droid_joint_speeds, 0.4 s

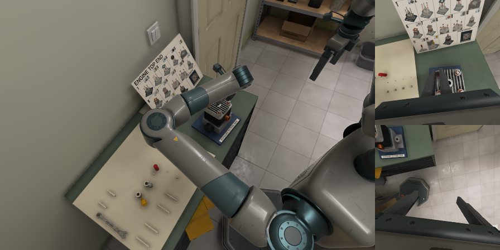R joints 159 -16 130 133 35 50 109, 354 -401 327, 0 0 -100, 0 -100 0, 128. L joints 96 14 -91 112 -112 100 111, 606 8 211, 48 13 -87, 27 -96 0, 12. Torso joints 743. Base. Camera 168 412 988, 44 -27 -86, -62 -78 -6

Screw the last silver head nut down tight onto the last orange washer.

[0.00, 0.00, 0.00, 0.00, 0.00, 0.00, 0.00, 0.00, -0.01, 0.01, 0.00, 0.00, -0.01, 0.00, -0.01, 1.00, 0.000, 0.000, 0.000, 0.000]
